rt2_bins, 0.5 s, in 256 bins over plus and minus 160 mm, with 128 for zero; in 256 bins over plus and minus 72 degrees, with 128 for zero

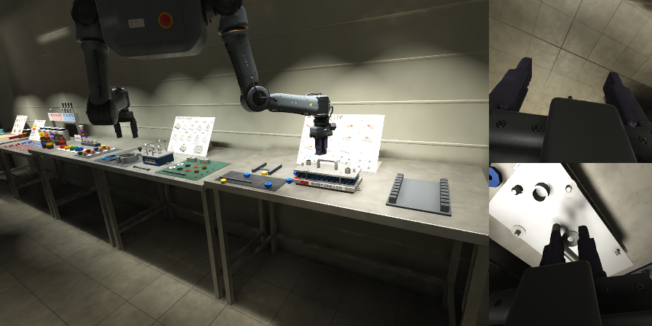R 193 -608 147, -1 0 -100, 50 -87 0, 21. L 341 361 260, 0 0 -100, -29 -96 0, 94. Base. Camera -1034 -328 505, 95 6 -30, 4 -100 -8

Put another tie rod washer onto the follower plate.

0 103 51 125 128 128 125 255 128 128 128 128 128 128 0 128 128 128
